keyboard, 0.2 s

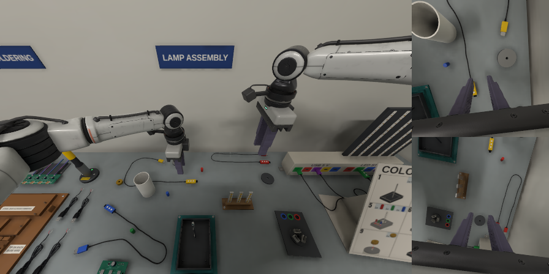R 186 335 331, 0 100 0, -4 0 100, 36. L -107 492 360, 0 100 0, 3 0 100, 33. Base. Head 0 41. Camera 561, 0 66 75, 100 0 0

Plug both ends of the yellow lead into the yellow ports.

L> a39 r17 w27 e3 z4
